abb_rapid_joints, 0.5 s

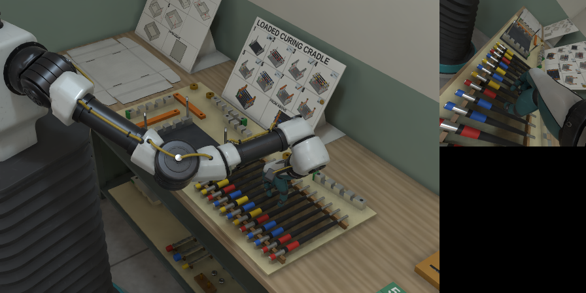R joints 22 60 62 91 -97 -92, 376 -558 84, 0 0 -100, 31 95 0, 19, tips 15 22 124, 16 69 125, 6 43 74, -10 40 66, -21 39 60. Torso joints 348. Base. Camera -645 -1227 1138, 62 52 -59, 64 -77 0
MoveAbsJ [22.4,59.6,62.1,91.4,-97.2,-91.7], vmax, fine, tool0;
g_MoveTo 19.4;
Set_thumb [15.0,21.7,124.5];
Set_index [15.6,68.8,125.4];
Set_middle [6.0,43.3,73.9];
Set_ring [-10.1,40.2,66.4];
Set_little [-21.4,39.1,60.0];
Set_torso [347.7];
Set_base [0.0,0.0,0.0];

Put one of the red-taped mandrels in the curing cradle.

MoveAbsJ [26.0,56.1,57.1,86.2,-100.3,-97.6], vmax, fine, tool0;
g_MoveTo 2.7;
Set_thumb [15.2,34.9,122.6];
Set_index [16.3,56.2,123.4];
Set_middle [5.9,43.4,73.9];
Set_ring [-10.1,40.2,65.4];
Set_little [-21.4,39.1,59.0];
